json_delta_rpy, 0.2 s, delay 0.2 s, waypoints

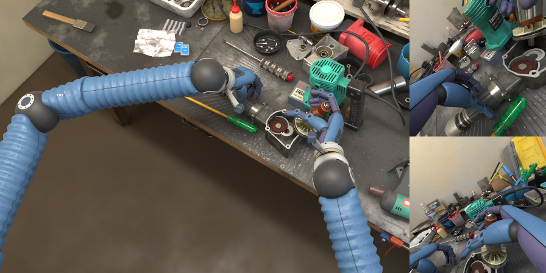R 906 -115 151, 29 90 -32, 95 -31 -2, 66, tips 15 4 143, 27 90 142, 2 81 141, -11 81 138. L 898 52 42, -1 -5 -100, -99 15 0, 45, tips 16 -10 146, 23 -71 142, 6 -71 143, -10 -70 138. Camera 355 -340 1109, 32 35 -88, 58 -81 -11

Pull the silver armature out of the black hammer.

{"right": {"position": {"x": -1.1, "y": 5.6, "z": -23.0}, "rotation": {"roll": 2.6, "pitch": 1.3, "yaw": -0.5}, "grip": 0.53, "thumb": {"thumb_x": -0.1, "thumb_y": -1.6, "thumb_z": -0.7}, "index": {"index_x": -6.9, "index_y": -13.1, "index_z": 0.6}, "middle": {"middle_x": -0.2, "middle_y": 0.0, "middle_z": -0.4}, "ring": {"ring_x": 0.3, "ring_y": 0.3, "ring_z": 0.0}}, "left": {"position": {"x": 0.6, "y": 2.5, "z": -8.3}, "rotation": {"roll": -0.3, "pitch": -0.2, "yaw": 1.2}, "grip": 0.26, "thumb": {"thumb_x": 6.3, "thumb_y": -50.2, "thumb_z": -4.3}, "index": {"index_x": -2.7, "index_y": 29.6, "index_z": -11.6}, "middle": {"middle_x": -0.2, "middle_y": 17.0, "middle_z": -5.6}, "ring": {"ring_x": -0.5, "ring_y": 7.2, "ring_z": -1.3}}}
